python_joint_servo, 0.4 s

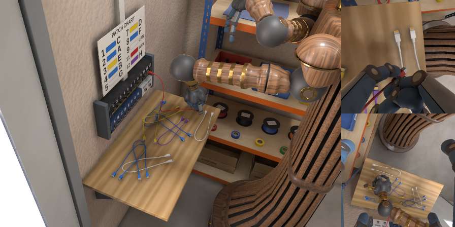R joints -73 103 58 137 -131 -112 -138, 355 -167 592, -19 15 -97, 43 90 5, 195, tips 0 -110 179, 109 0 179, 0 109 179, -109 0 179. L joints 3 85 -125 87 -73 47 -72, 513 -152 72, -26 -17 -95, -79 -53 31, 0, tips 0 -20 149, 9 2 178, 0 24 109, -17 -4 180. Torso joints 489. Base. Camera 266 1226 1254, 22 -72 -66, -94 -34 5
right.servo_j([-1.271, 1.800, 1.015, 2.393, -2.285, -1.958, -2.411])
right.gripper.move(0.195)
right.move_thumb(0.000, -0.110, 0.179)
right.move_index(0.109, 0.000, 0.179)
right.move_middle(0.000, 0.109, 0.179)
right.move_ring(-0.109, 0.000, 0.179)
left.servo_j([0.046, 1.486, -2.189, 1.523, -1.277, 0.823, -1.255])
left.gripper.move(0.000)
left.move_thumb(0.000, -0.020, 0.149)
left.move_index(0.009, 0.002, 0.178)
left.move_middle(0.000, 0.024, 0.109)
left.move_ring(-0.017, -0.004, 0.180)
torso.move(0.489)
base.move(0.000, 0.000, 0.000)

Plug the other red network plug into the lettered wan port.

left.servo_j([0.147, 1.472, -2.125, 1.531, -1.174, 0.835, -1.247])
left.move_thumb(0.000, -0.026, 0.141)
left.move_index(0.001, 0.001, 0.174)
left.move_middle(0.000, 0.026, 0.113)
left.move_ring(-0.009, -0.003, 0.176)
